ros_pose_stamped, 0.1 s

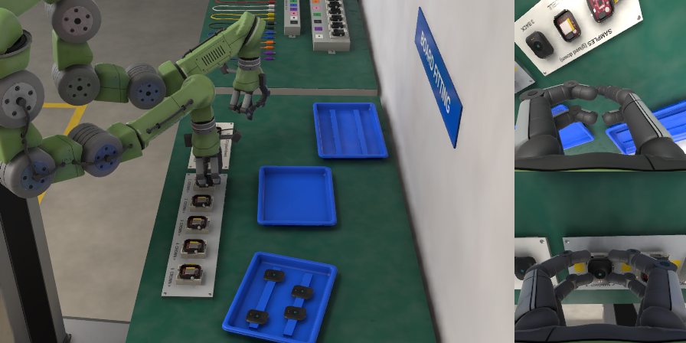R 392 186 835, 9 1 -100, 9 -100 0, 22, tips 18 -19 131, 18 18 130, -18 19 130, -18 -18 130. L 463 413 900, 0 0 -100, 41 91 0, 0, tips 0 0 147, 18 -11 108, -18 -11 108, -18 12 108. Base. Camera 687 -1335 1883, -10 83 -55, 99 11 0
right_pose: {position: {x: 0.3918, y: 0.1858, z: 0.8350}, orientation: {x: -0.998, y: -0.043, z: -0.044, w: 0.003}}
right_gripper: {position: 0.0217}
right_thumb: {thumb_x: 0.0184, thumb_y: -0.0193, thumb_z: 0.1306}
right_index: {index_x: 0.0184, index_y: 0.0185, index_z: 0.1303}
right_middle: {middle_x: -0.0184, middle_y: 0.0192, middle_z: 0.1296}
right_ring: {ring_x: -0.0184, ring_y: -0.0183, ring_z: 0.1295}
left_pose: {position: {x: 0.4629, y: 0.4130, z: 0.8998}, orientation: {x: 0.210, y: 0.978, z: 0.001, w: 0.001}}
left_gripper: {position: 0.0000}
left_thumb: {thumb_x: 0.0002, thumb_y: -0.0004, thumb_z: 0.1470}
left_index: {index_x: 0.0184, index_y: -0.0114, index_z: 0.1082}
left_middle: {middle_x: -0.0184, middle_y: -0.0112, middle_z: 0.1082}
left_ring: {ring_x: -0.0184, ring_y: 0.0115, ring_z: 0.1081}
base: {forward: 0.0000, left: 0.0000, turn_left: 0.000}

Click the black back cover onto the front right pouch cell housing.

right_pose: {position: {x: 0.3917, y: 0.1844, z: 0.8235}, orientation: {x: -0.998, y: -0.043, z: -0.044, w: 0.002}}
right_gripper: {position: 0.0219}
right_thumb: {thumb_x: 0.0184, thumb_y: -0.0198, thumb_z: 0.1307}
right_index: {index_x: 0.0184, index_y: 0.0188, index_z: 0.1304}
right_middle: {middle_x: -0.0184, middle_y: 0.0192, middle_z: 0.1307}
right_ring: {ring_x: -0.0184, ring_y: -0.0186, ring_z: 0.1305}
left_pose: {position: {x: 0.4630, y: 0.4130, z: 0.8997}, orientation: {x: 0.210, y: 0.978, z: 0.001, w: 0.001}}
left_index: {index_x: 0.0184, index_y: -0.0115, index_z: 0.1084}
left_middle: {middle_x: -0.0184, middle_y: -0.0111, middle_z: 0.1079}
left_ring: {ring_x: -0.0184, ring_y: 0.0116, ring_z: 0.1081}
base: {forward: 0.0002, left: -0.0001, turn_left: 0.000}
